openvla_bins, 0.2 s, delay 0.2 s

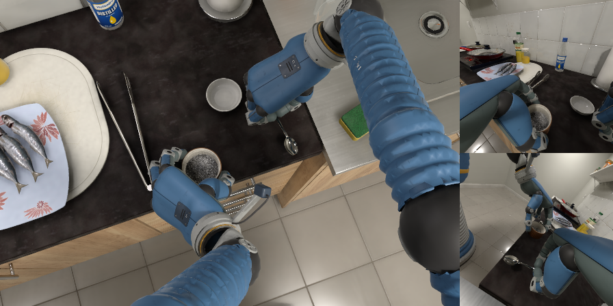R 102 -91 1008, -1 26 97, -93 36 -11, 0, tips 29 62 176, 34 85 178, 11 70 112, -19 66 99. L -66 37 970, 18 -26 95, 94 34 -8, 80, tips 26 -20 198, 42 -126 200, 11 -126 199, -18 -65 98. Camera 1898, 1 -25 -97

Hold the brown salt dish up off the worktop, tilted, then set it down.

114 122 110 130 127 138 0 128 128 128 128 128 128 128 128 128 128 128 128 125 126 112 123 134 132 109 128 128 128 128 128 128 128 127 129 128 127 126
